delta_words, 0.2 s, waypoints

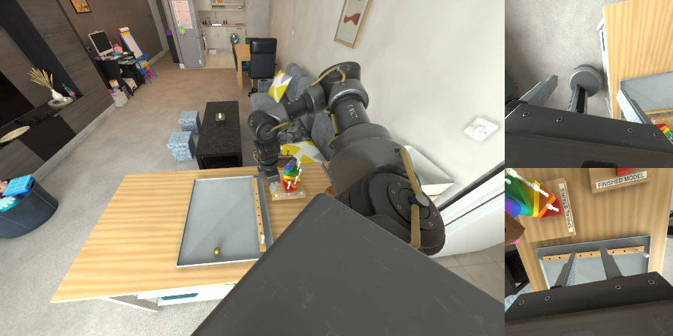R 83 546 448, 17 98 4, 18 1 -98, 42. L -495 326 -10, 0 100 0, 32 0 95, 110. Base. Head -45 45. Camera 755, 0 71 71, 100 0 0

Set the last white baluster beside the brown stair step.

R left 36 down 75 near 143 cw 27 close 10 L right 0 tipaway 0 B500500500 E503500
